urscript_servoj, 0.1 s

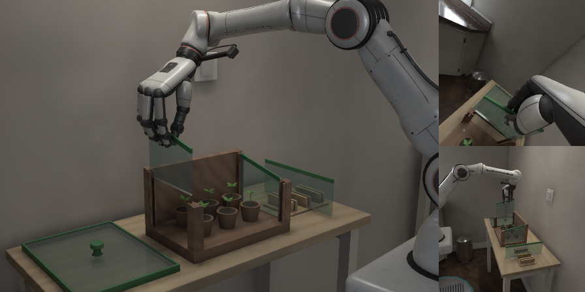R joints -4 35 64 10 99 -121, 677 193 284, -3 4 -100, 0 100 4, 1, tips 22 55 176, 30 77 179, 6 77 178, -18 74 173, -39 74 155. Torso joints 481. Base. Camera -300 971 575, 70 -67 -24, -69 -72 0
servoj([-0.0764, 0.6043, 1.1094, 0.1661, 1.7209, -2.1171])
rq_move(253)
set_thumb([0.022, 0.055, 0.176])
set_index([0.030, 0.077, 0.179])
set_middle([0.006, 0.077, 0.178])
set_ring([-0.018, 0.074, 0.173])
set_little([-0.039, 0.074, 0.155])
set_torso([0.481])
set_base([0.000, 0.000, 0.0000])

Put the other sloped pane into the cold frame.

servoj([-0.0757, 0.6181, 1.1001, 0.1606, 1.7286, -2.1163])
rq_move(255)
set_thumb([0.021, 0.069, 0.172])
set_index([0.029, 0.068, 0.175])
set_middle([0.006, 0.076, 0.177])
set_ring([-0.017, 0.070, 0.171])
set_little([-0.039, 0.075, 0.155])
